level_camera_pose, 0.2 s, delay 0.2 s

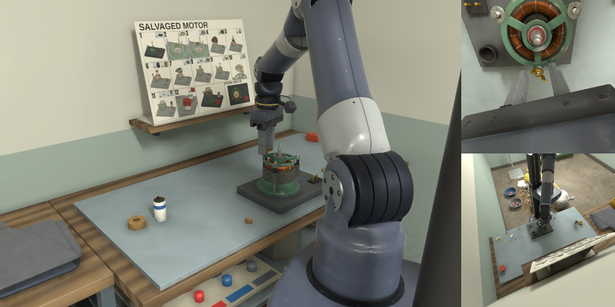R 101 372 1036, -1 100 -1, -56 -1 -83, 35. Base. Camera 514, 0 35 94, 100 0 0
R525593509499600499444499417035 B500500500

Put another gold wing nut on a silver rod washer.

R529581510499600499456499410035
